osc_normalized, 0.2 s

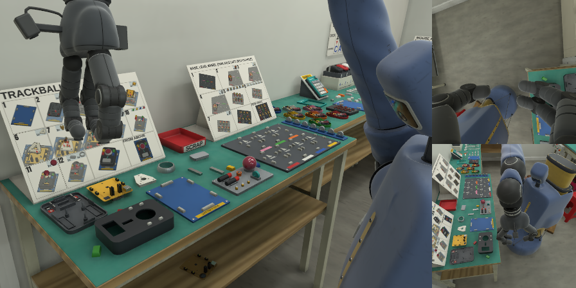R 503 407 305, -16 21 -96, 85 -46 -24, 48, tips 0 -36 159, 15 35 160, -15 35 160. Camera 165 733 483, 40 -83 -38, -90 -44 3

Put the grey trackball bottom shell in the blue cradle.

[0.236, -0.140, -0.128, -0.054, 0.036, -0.376, 0.37, 0.000, 0.000, 0.000, 0.000, 0.000, 0.000, 0.000, 0.000, 0.000]
